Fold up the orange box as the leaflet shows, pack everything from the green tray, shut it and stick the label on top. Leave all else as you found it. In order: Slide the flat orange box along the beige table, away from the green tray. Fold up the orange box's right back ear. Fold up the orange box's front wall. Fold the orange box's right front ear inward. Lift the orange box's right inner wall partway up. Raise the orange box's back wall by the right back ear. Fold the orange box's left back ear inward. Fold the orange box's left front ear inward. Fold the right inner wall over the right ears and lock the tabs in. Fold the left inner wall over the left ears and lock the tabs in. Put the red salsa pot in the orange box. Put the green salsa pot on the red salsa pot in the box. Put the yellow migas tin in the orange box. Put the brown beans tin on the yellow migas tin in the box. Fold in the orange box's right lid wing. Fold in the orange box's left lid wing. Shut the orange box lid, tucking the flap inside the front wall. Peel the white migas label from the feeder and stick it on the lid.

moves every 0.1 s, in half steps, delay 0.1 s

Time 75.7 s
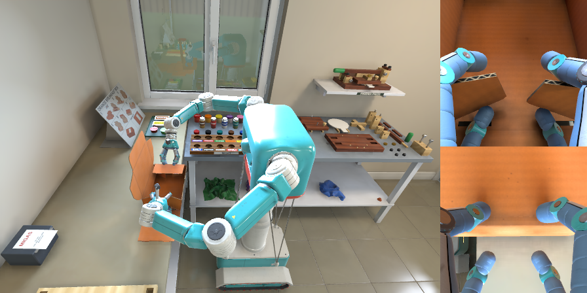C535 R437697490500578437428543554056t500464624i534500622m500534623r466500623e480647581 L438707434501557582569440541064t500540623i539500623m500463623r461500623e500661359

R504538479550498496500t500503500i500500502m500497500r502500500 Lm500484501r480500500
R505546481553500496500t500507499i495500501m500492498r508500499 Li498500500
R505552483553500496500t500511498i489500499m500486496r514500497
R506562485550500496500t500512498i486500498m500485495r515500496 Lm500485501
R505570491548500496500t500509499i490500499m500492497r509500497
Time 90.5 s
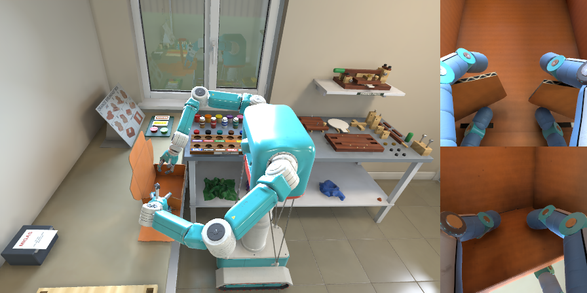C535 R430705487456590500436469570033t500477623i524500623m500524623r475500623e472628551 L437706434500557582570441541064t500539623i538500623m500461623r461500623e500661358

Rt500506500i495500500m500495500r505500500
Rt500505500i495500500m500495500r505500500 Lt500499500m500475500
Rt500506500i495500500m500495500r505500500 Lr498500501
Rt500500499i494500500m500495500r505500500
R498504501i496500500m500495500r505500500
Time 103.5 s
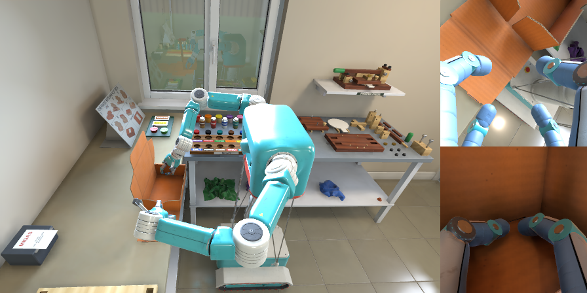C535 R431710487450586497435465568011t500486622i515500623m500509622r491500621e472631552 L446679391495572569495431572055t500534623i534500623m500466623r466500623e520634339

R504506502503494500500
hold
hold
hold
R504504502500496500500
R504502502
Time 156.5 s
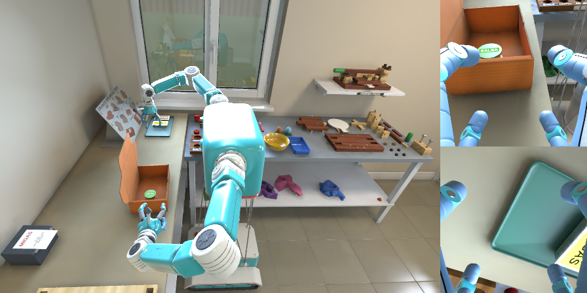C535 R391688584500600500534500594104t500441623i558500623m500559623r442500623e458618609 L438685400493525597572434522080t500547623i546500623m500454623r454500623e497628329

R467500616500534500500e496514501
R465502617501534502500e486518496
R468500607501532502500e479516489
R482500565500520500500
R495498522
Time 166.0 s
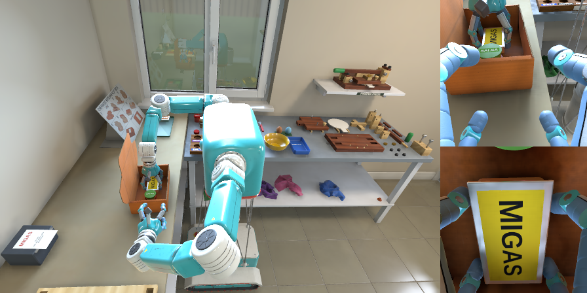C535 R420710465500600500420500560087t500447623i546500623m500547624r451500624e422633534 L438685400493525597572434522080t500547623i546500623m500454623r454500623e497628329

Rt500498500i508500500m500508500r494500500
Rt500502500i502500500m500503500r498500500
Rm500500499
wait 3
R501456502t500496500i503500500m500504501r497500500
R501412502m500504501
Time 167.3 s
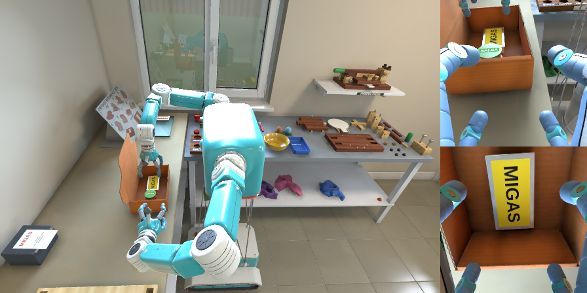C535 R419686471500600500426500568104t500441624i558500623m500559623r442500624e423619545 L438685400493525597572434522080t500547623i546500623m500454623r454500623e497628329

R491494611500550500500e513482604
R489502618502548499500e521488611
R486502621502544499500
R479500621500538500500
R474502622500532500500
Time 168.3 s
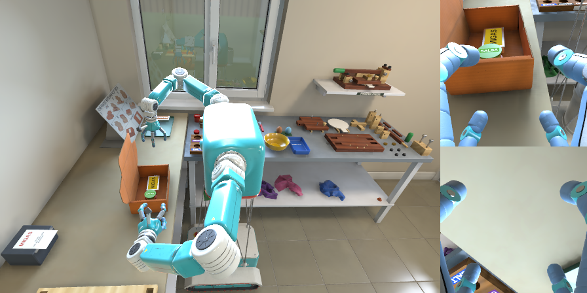C535 R408686535500600500489500599104t500441624i558500623m500559623r442500624e446616598 L438685400493525597572434522080t500547623i546500623m500454623r454500623e497628329

R473500621500528500500e553504547
R472500622500528500500e551502542
R473500621500528500500
R472498622502530499500
R472500622502528499500
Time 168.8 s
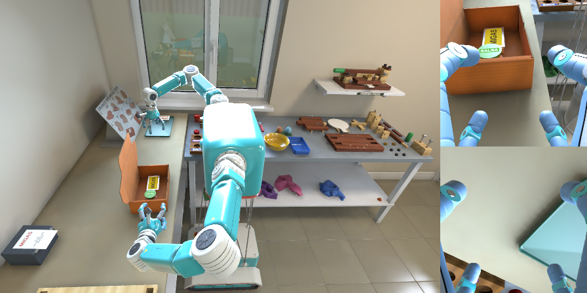C535 R400687565500600499513501599104t500441624i558500623m500559623r442500624e457616608 L438685400493525597572434522080t500547623i546500623m500454623r454500623e497628329

R470500620501528502500
R473498621501528502500
R473498621500528500500
R472498619500528500500
R472500619501528502500e481512492
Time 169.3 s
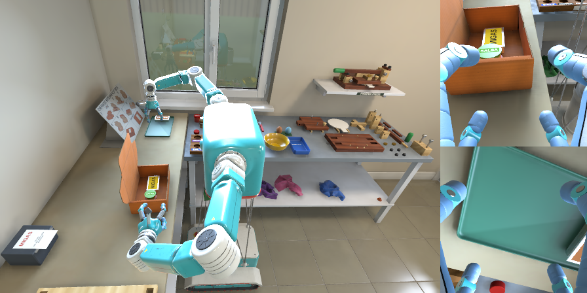C535 R391687602501600499542500591104t500441624i558500623m500559623r442500624e462620611 L438685400493525597572434522080t500547623i546500623m500454623r454500623e497628329

R472500616501528502500e470516485
R475498601501524502500e462522481
R481500586500520500500
R482498578500518500500
R488498550501512502500
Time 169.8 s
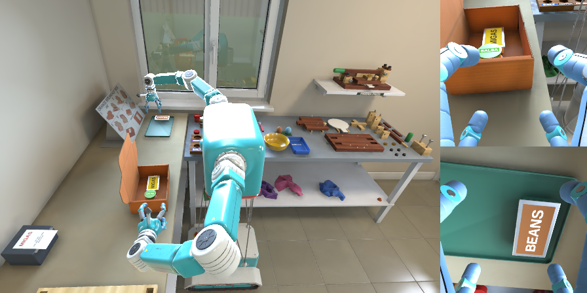C535 R384688630500600499561500579104t500441624i558500623m500559623r442500624e451627605 L438685400493525597572434522080t500547623i546500623m500454623r454500623e497628329

R496498518503506500500
hold
hold
hold
hold
hold
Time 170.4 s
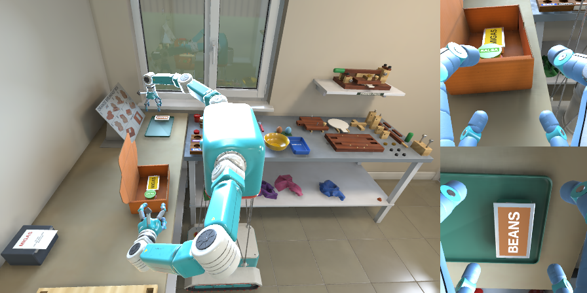C535 R383688634500600500564500577104t500441624i558500623m500559623r442500624e449628604 L438685400493525597572434522080t500547623i546500623m500454623r454500623e497628329

R500496500
hold
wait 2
R528522503
R552546507500502500500
R559552510
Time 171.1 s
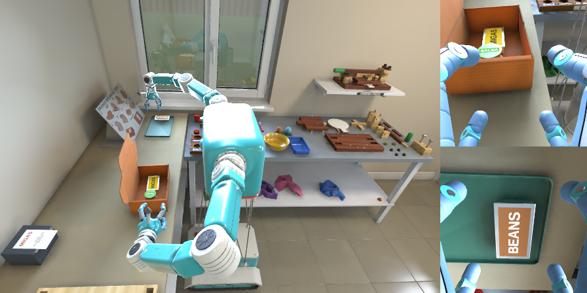C535 R387692635501600501564499577104t500441624i558500623m500559623r442500624e455627609 L438685400493525597572434522080t500547623i546500623m500454623r454500623e497628329

R551550506498504501500
R535546503
R522542503
R510538503
R504532502
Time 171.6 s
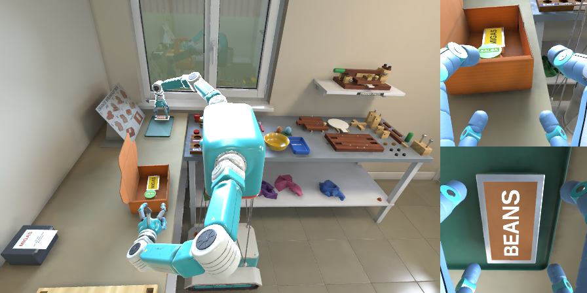C535 R397705636500600500566500575104t500441624i558500623m500559623r442500624e462630613 L438685400493525597572434522080t500547623i546500623m500454623r454500623e497628329

R500518500
R500504500
hold
hold
Rt500509500i493500500m500492500r507500500
Rt500513500i489500500m500488500r510500500
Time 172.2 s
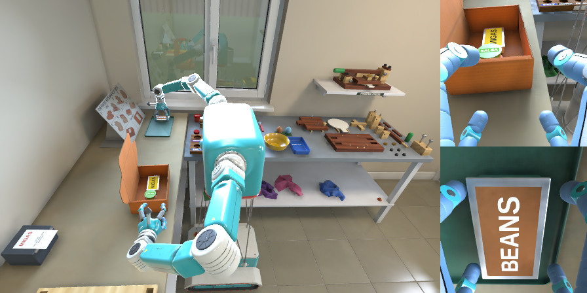C535 R397709636500600500566500575101t500443624i557500623m500558623r443500624e461631613 L438685400493525597572434522080t500547623i546500623m500454623r454500623e497628329

Ri489500500m500488500r510500500
Rt500495500i489500500m500488500r510500500
Ri501500500m500488500r511500500
Rt500497500i497500500m500497500r503500500
Rt500506500i491500499m500491499r510500499
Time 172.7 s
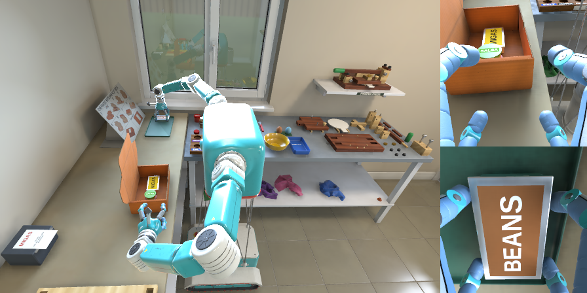C535 R397709636500600500566500575087t500445624i548500624m500545623r452500624e461631613 L438685400493525597572434522080t500547623i546500623m500454623r454500623e497628329

Rt500513500i483500498m500484498r517500498
Ri484500498
Ri488500498m500485498r516500498
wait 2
R502464493500498500500
R505430483500496500500
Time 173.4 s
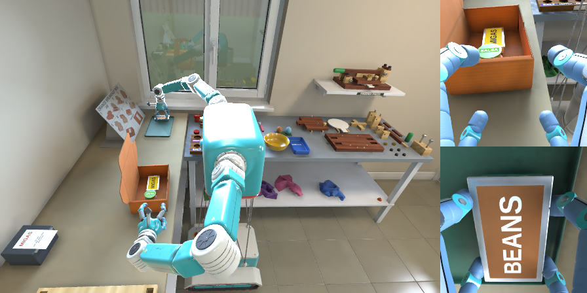C535 R397708636500600499566500575080t500450624i542500623m500543623r454500623e462630613 L438685400493525597572434522080t500547623i546500623m500454623r454500623e497628329

R507424461501490502500
R510436436500482500500
R511448414500476500500
R513454400500472500500
R514458392500470500500e516472500
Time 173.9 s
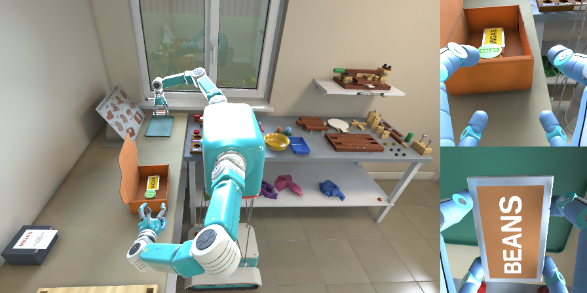C535 R399691620500600500554500584080t500450624i542500623m500543623r454500623e471620616 L438685400493525597572434522080t500547623i546500623m500454623r454500623e497628329

R517464392500470500500e505474496
R516472388499470498500
R516482388499470498500
R514492389500470500500
R515496386500468500500
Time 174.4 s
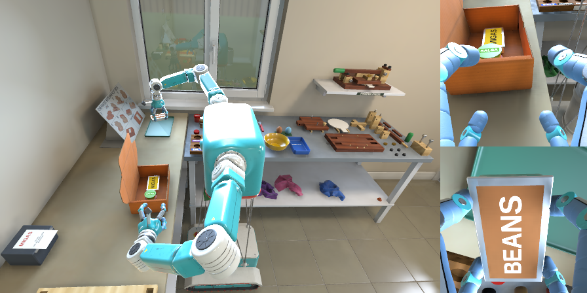C535 R403685593500600500530500595080t500450624i542500623m500543623r454500623e471616615 L438685400493525597572434522080t500547623i546500623m500454623r454500623e497628329

R515496384500468500500
R515496384500468500500
R516498385499468498500
R515498386499470498500e443498463
R515496386498470501500i488501498m499485498r515501498e441492455
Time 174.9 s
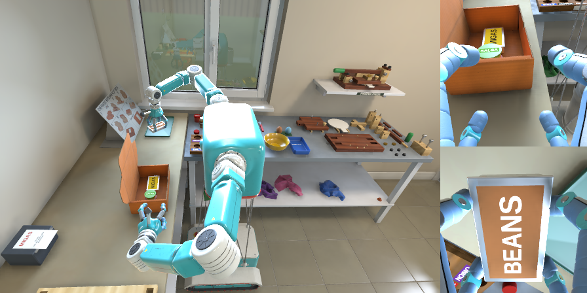C535 R407685561500600501500499600080t500450624i542500623m500543623r454500623e459616609 L438685400493525597572434522080t500547623i546500623m500454623r454500623e497628329

R515496384498468501500i488501498m499485498r515501498
R516498385500468500500i488501498m499485498r515501498
R516498388500468500500i488501498m499485498r515501498
R515496386500468500500i488501498m498485498r515501498
R516496385499470498500i488501498m498485498r515501498
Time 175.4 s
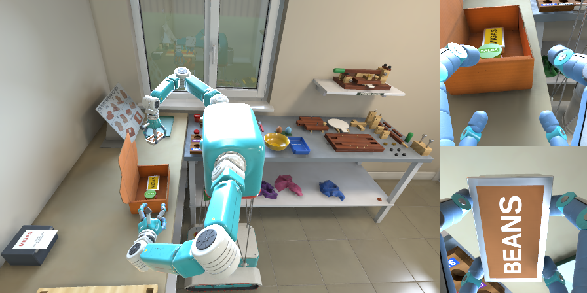C535 R411685530500600501470499595080t500450624i542500623m500543623r454500623e442616594 L438685400493525597572434522080t500547623i546500623m500454623r454500623e497628329

R516496385499470498500i488501498m498485498r515501498e446500413
R516496385498468501500i488501498m498485498r515501498e453496405
R518496387498468501500i488501498m498485498r515501498
R516496385500468500500i488501498m498485498r515501498
R516498385500468500500i488501498m498485498r515501498
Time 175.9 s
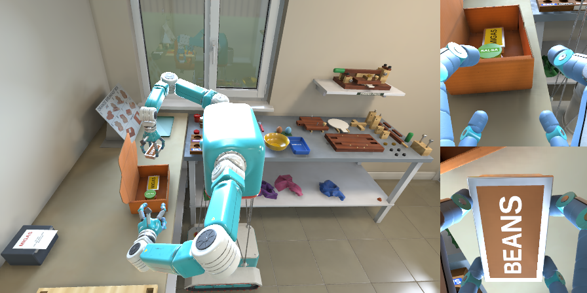C535 R416684495500600500441500581080t500450624i542500623m500543623r454500623e425617562 L438685400493525597572434522080t500547623i546500623m500454623r454500623e497628329

R516496385498470501500i488501498m498485498r515501498
R516496385497468500500i488501498m498485498r515501498
R517496395500470500500i488501498m498485498r515501498
R512496437500482500500i488501498m498485498r515501498
R504496479i488501498m498486498r515501498
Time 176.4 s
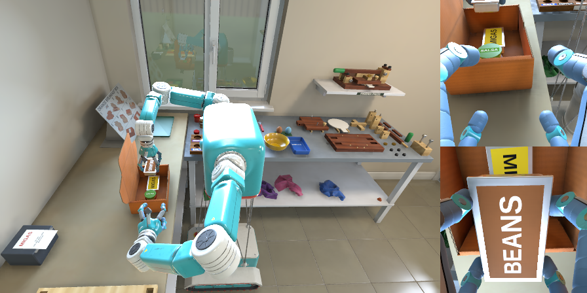C535 R420685465500600501420500561080t500450624i542500623m500543623r454500623e423620536 L438685400493525597572434522080t500547623i546500623m500454623r454500623e497628329

Ri488501498m498486498r515501498
R501498502i488501498m498485498r515501498
Ri488501498m498485497r515501498
Ri488501498m498485497r515501498
Ri488501498m498486498r515501498
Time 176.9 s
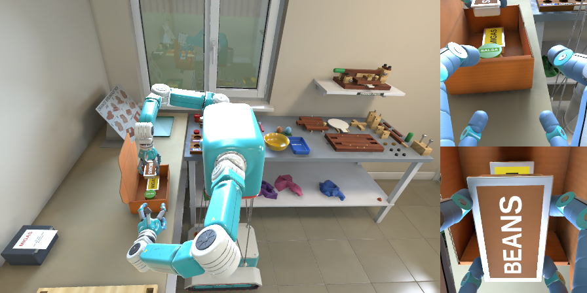C535 R420685464500600500420500560079t500450624i542500623m500543623r454500623e423620536 L438685400493525597572434522080t500547623i546500623m500454623r454500623e497628329

Ri489501498m497486498r515501498
R504496502i489501498m497486498r515501498
Ri489501498m497486498r515501498
Ri489501498m497486498r515501498
Ri489501498m497486498r515501498
R500506500i489501498m497486498r515501498
R498524501500498500500t500507499i489501498m497486498r515501498
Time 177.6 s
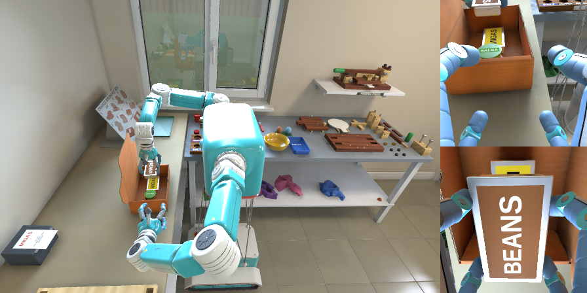C535 R420685465500600500420500560079t500450624i542500623m500543623r454500623e423620537 L438685400493525597572434522080t500547623i546500623m500454623r454500623e497628329

R498540501i489501498m497486498r515501498
R498548501500498500500i489501498m497486498r515501498
R498548501i489501499m497486498r515501498
R500544503i489501499m497486498r515501498
R501536502i489501499m497486498r515501498
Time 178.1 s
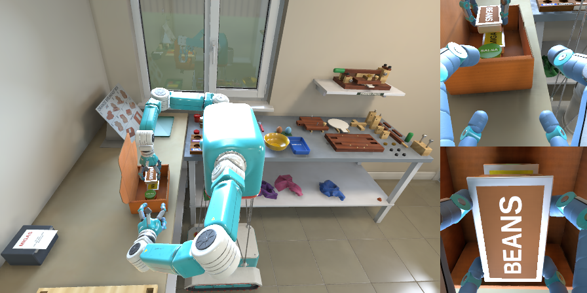C535 R419697465501600500419500559079t500450623i542500623m500543623r454500623e422628536 L438685400493525597572434522080t500547623i546500623m500454623r454500623e497628329

R502526499i489501498m497486498r515501498
R502516499i489501498m497486498r515501498
Ri489501498m497486498r515501498
Ri489501498m497486498r515501498
Ri489501499m497486498r515501498
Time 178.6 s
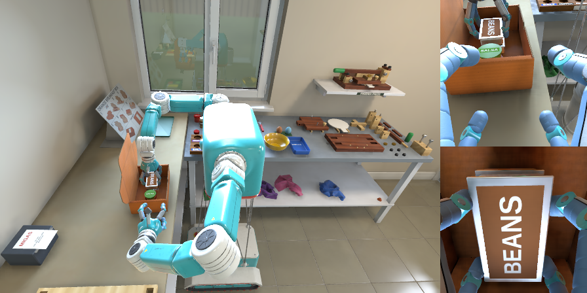C535 R419703465501600500419500559079t500450623i542500623m500543623r455500623e422631535 L438685400493525597572434522080t500547623i546500623m500454623r454500623e497628329

Ri489501499m497486498r515501498
Ri489501499m497486498r515501498
Rt500505500i492501499m498489499r512501499
Rt500502500i497500500m499496500r504500500
Rt500499500i501500500m500501500r499500500
Rt500498500i502500500m500502500r498500500
Rt500497500i503500500m500503500r497500500
Rt500496500i504500500m500504500r497500500
Rt500492500i513500500m500511500r492500500
Rt500494500i513500500m500512500r491500500
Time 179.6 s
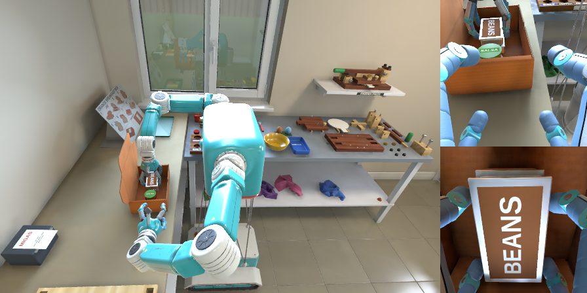C535 R419703465501600500419500559089t500446623i547500624m500548623r450500623e422631536 L438685400493525597572434522080t500547623i546500623m500454623r454500623e497628329

Rt500499500i508500500m500509500
Rt500503500i502500500m500502500r498500500
Rm500499500r501500500
Rm500498500
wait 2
R501458502t500508500i493500500m500495500r507500500
R502420503498500501500t500509500i490500500r510500500 L501498502
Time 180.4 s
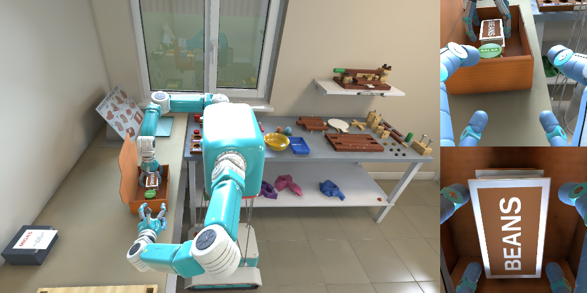C535 R419702465501600500419500559098t500444623i557500624m500556623r444500624e422629536 L438685400493525597572434522080t500547623i546500623m500454623r454500623e497628329

R500414516493500501500t500504500m500495500r504500500 L497500505
R499428534489500499500i497500500m500495500r504500500e503460562 L492502512497498500500
R495446558479500496500i498500500m500495500r503500500 L483504521493496498500
R494462579469500496500t500501500 L478508530493496498500
R492474593465500494500t500503500 L475510535493496498500
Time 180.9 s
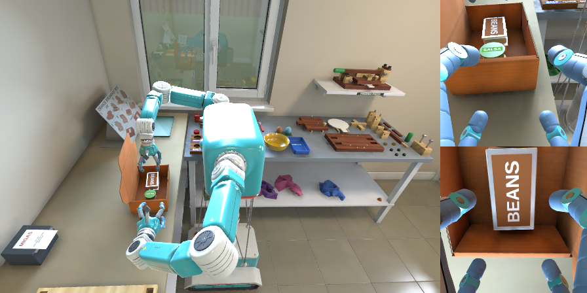C535 R418684472501600490419507559086t500450623i548500624m500549623r452500624e423621549 L436686402492527596571434525080t500547623i546500623m500454623r454500623e496629329

R492476596464500493500t500502500i497500500m500496500r504500500 L472510535492496496500
R492478596462500494500t500506500i490500499m500490499r510500499 L472512532492496496500
R490478597462502494500t500501500i498500500m500497500r502500500 L473512534492494496500
R483480588461502493500i502500500m500503500r497500500 L476512531493494498500
R471484574458500492500i505500500e567530585 L480512529494496499500
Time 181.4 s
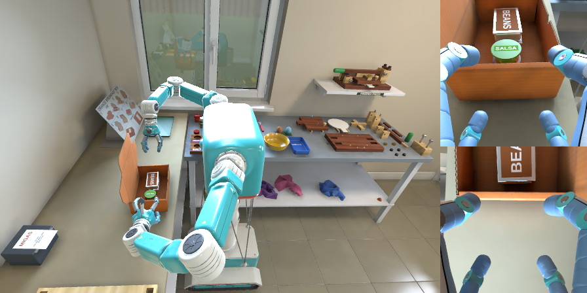C535 R415677499507588453421533552074t500455623i542500623m500542623r458500623e440629595 L427690413489535593568434533080t500547623i546500623m500454623r454500623e487636330

R448490551454500493500 L486516524496498498500
R428492529449500494500 L492516519
R414498514444500493500 L495516517
R408500506443500492500 L497516515
R414500501447500494500 L500518513
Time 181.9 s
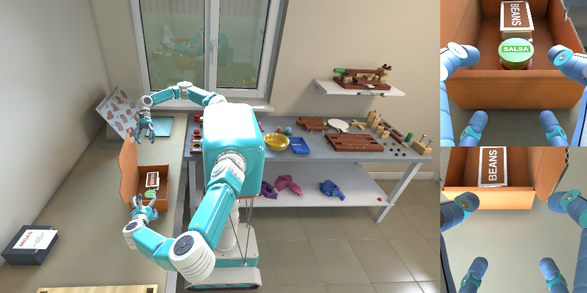C535 R400674508511560421424557533080t500453623i546500623m500547623r454500623e446642602 L424695418488537592567434535080t500547623i546500623m500454623r454500623e482640331

R426498497453500496500 L500518510e490508503
R445500495465500497500 L502518506
R461500493475500497500 L500518503498500501500
R471498490480500498500 L501520502
R477498490483500498500 L503516500
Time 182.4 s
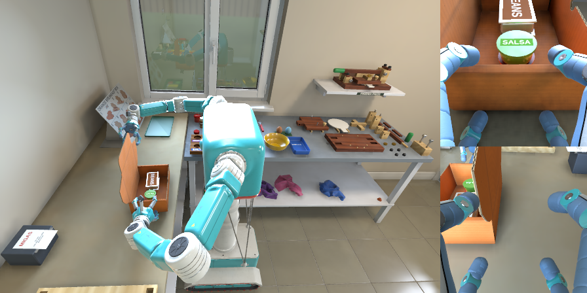C535 R381674507514523404428569506080t500453623i547500623m500547623r454500623e439660588 L424701421488538592567434535080t500547623i546500623m500454623r454500623e479644333

R487498493 L503508500
R498498497497500500500
hold
Lt500497500i498500500
L502506499
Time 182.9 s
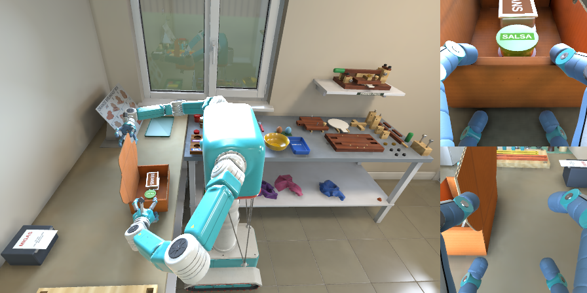C535 R378674506514517402428570502080t500453623i547500623m500547623r454500623e438662586 L424702421488537592567434535081t500549623i548500623m500454623r454500623e479645333

L503510500t500496500i497500500
L503514500
L503516500i494500500m500505500r505500500
L501516502t500492500i489500500m500510499r510500499
L501516502
